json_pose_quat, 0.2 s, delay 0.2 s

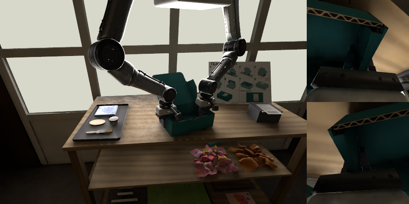R -71 -83 32, 0 1 -100, 18 98 1, 13. L -28 152 32, 0 -1 -100, 18 98 -1, 17. Base. Camera -580 548 480, 78 -46 -43, -51 -86 -2
{"right": {"position": [-0.071, -0.083, 0.032], "rotation": [0.001, -0.091, -0.996, -0.003], "gripper": 0.013}, "left": {"position": [-0.028, 0.152, 0.032], "rotation": [0.000, -0.090, -0.996, 0.004], "gripper": 0.017}, "base": [0.000, 0.000, 0.000]}

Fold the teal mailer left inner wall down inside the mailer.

{"right": {"position": [-0.071, -0.085, 0.021], "rotation": [0.000, -0.095, -0.995, 0.002]}, "left": {"position": [-0.028, 0.154, 0.017], "rotation": [-0.002, -0.090, -0.996, -0.002], "gripper": 0.014}}
